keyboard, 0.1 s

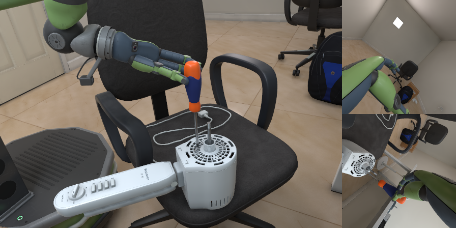R 0 208 488, 74 18 -65, 60 25 76, 21, tips 27 49 144, 23 87 145, 6 83 147. L -294 -27 1281, 96 27 -11, -14 12 -98, 118, tips 15 27 141, 23 -110 144, 6 -110 144. Camera 987, -5 52 86, 100 10 0

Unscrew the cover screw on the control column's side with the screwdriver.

R> a1 w4 e8 x15
